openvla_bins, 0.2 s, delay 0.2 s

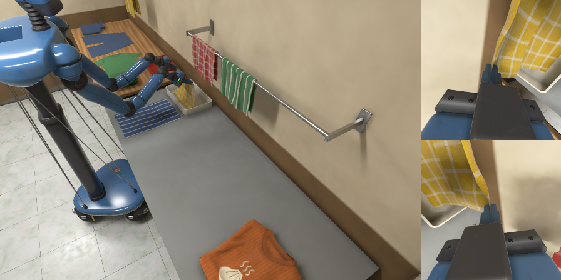R -141 -403 1697, 72 11 68, 48 -79 -38, 3. L -260 -547 1848, 72 10 68, -47 79 38, 3. Base. Camera 1133, -1 -72 -70

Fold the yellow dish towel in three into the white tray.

128 128 128 128 128 128 12 128 128 128 128 128 128 0 128 128 128
